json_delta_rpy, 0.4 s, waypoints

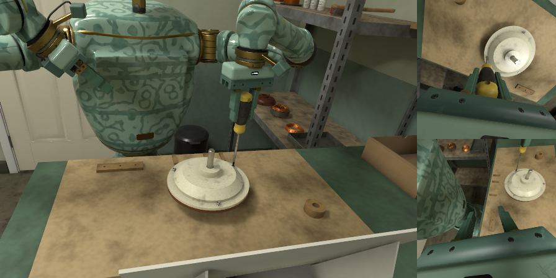R 350 -139 254, -11 69 -71, 99 15 0, 50. L 491 151 208, 0 1 -100, 1 -100 -1, 33. Base. Camera 997 -196 471, -77 41 -48, 42 90 9

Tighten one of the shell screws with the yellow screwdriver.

{"right": {"position": {"x": 0.3, "y": 0.0, "z": 0.4}, "rotation": {"roll": -0.8, "pitch": 0.3, "yaw": -0.2}}, "left": {"position": {"x": 0.3, "y": -0.6, "z": -1.4}, "rotation": {"roll": -0.3, "pitch": 0.1, "yaw": -50.3}, "grip": 0.21}, "base": {"forward": 0.1, "left": 0.0, "turn_left": 0.0}}
